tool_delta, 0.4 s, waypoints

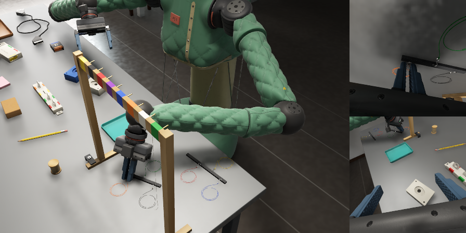R -325 702 1213, 23 58 -79, -95 -4 -30, 110. L -157 863 685, -22 85 -48, 91 0 -42, 8. Camera 1658, 0 66 75, 100 1 0

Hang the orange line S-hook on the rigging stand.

R500500500500500500500 L495501490500499499497
